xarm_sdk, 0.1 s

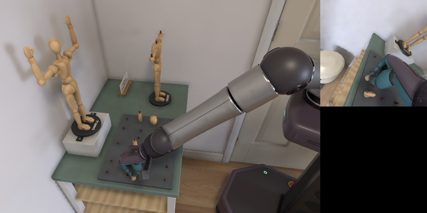R 537 473 44, 0 0 -100, 96 29 0, 0, tips 15 37 124, 17 55 126, 6 43 70, -10 40 63, -21 39 56. Camera 218 763 745, 41 -62 -67, -84 -55 -1
arm.set_servo_cartesian([537.1, 472.6, 43.9, 179.9, 0.0, 106.6])
arm.set_gripper_position(0)
arm.move_thumb(15.1, 37.3, 124.0)
arm.move_index(16.5, 54.5, 125.6)
arm.move_middle(6.5, 43.4, 70.4)
arm.move_ring(-9.5, 40.1, 62.5)
arm.move_little(-20.7, 39.0, 56.4)

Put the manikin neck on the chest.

arm.set_servo_cartesian([537.1, 472.9, 51.8, 179.9, 0.0, 106.6])
arm.set_gripper_position(5)
arm.move_thumb(16.1, 43.5, 122.3)
arm.move_index(17.0, 49.2, 123.3)
arm.move_middle(6.5, 43.4, 69.0)
arm.move_ring(-9.6, 40.5, 61.1)
arm.move_little(-20.2, 38.9, 56.0)
